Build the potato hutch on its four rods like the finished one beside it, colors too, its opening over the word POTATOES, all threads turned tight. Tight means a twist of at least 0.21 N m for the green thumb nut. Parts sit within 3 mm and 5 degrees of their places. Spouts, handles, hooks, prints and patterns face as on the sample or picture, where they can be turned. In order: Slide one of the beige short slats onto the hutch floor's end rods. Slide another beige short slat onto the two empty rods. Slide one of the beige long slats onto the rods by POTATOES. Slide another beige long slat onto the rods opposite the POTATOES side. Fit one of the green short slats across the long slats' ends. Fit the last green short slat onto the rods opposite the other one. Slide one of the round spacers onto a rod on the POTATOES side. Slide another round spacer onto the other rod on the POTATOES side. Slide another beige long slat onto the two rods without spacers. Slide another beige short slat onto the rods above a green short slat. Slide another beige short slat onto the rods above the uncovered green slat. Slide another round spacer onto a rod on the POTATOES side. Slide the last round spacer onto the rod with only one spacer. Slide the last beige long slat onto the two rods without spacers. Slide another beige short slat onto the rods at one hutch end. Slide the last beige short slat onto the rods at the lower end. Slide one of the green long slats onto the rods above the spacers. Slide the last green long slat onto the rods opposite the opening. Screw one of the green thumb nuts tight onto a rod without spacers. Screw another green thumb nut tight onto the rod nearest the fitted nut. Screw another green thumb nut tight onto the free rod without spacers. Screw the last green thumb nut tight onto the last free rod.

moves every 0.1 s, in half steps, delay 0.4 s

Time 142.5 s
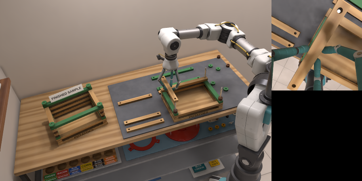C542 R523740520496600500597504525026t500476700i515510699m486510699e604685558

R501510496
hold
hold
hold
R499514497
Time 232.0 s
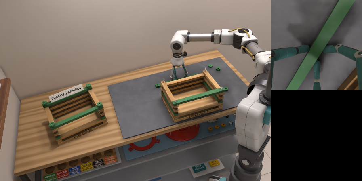C542 R540779579500600500525500403031t500476700i517511699m481511699e628700562

R510390459
R512384447
R513382441
R516384438
R516384436
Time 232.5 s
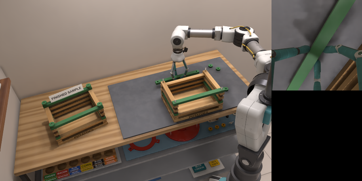C542 R541769577500600500525500403029t500478700i517511699m483511699e629696562

R520398426
R521420412
R521454412
R519488424e511496500
R514508450e511500500
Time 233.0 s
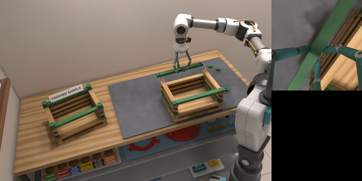C542 R544745566499600500525501403029t500478700i517511699m483511699e632687563

R508510471
hold
R500500494
hold
hold
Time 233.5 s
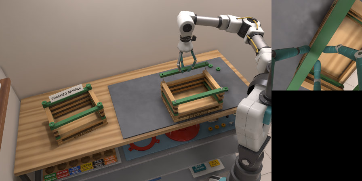C542 R548736551500600501525501403029t500478700i517511699m483511699e633684562

R499504497
R501512498502500501500
R501518498
R501518498
R501522498
R499524497
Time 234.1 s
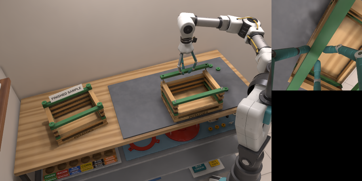C542 R548737549500600500525500403029t500478700i517511699m483511699e634684562

R499518497i499497499m501497499
hold
R501500496
hold
hold
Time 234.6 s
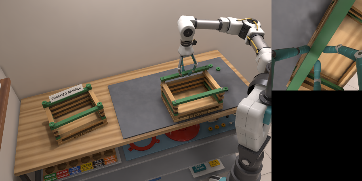C542 R548742550500600501525501403029t500478700i517511699m483511699e634686562

R501510496
R501520496
R501520496
hold
hold
hold
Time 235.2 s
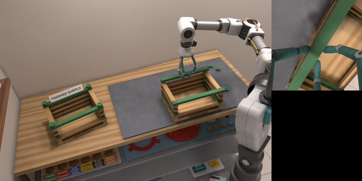C542 R548744550499600501525501403029t500478700i517511699m483511699e635687562

Rt500504499i499498500m500498500
Rt500501500i500499500m500499500
R499496497t500499500i501500500m499500500
Rt500498500i501501500m499501500
Rt500498500i502501500m498501500
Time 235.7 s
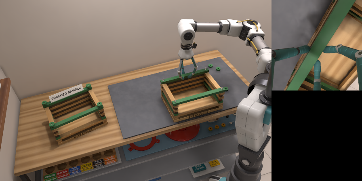C542 R548746550499600501525501403029t500478700i517511699m483511699e635688563

Ri502501500
R501494496t500499500
R501478496i502500500m499500500
R505460498502498501500m498500500
R526442505502488501500
R550438514501476498500
R577448523501466498500i501500500
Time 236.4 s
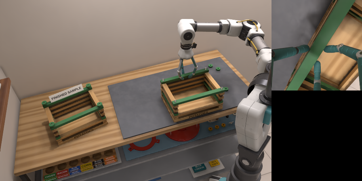C542 R548746550500600501525501403035t500475700i520513699m481513699e635688563

R590464528499460497500
R596478530498456499500
R597486530498454499500
R599492531500454500500
R600494529501454498500
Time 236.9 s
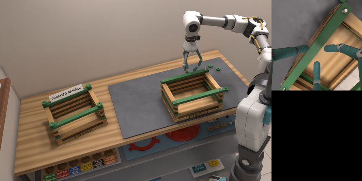C542 R557736553500600501538501408037t500475700i521512699m479513699e641684562

R600496529501454498500
R598504528501454498500
R590526528499456497500
R579554524498462499500
R556586516500472500500
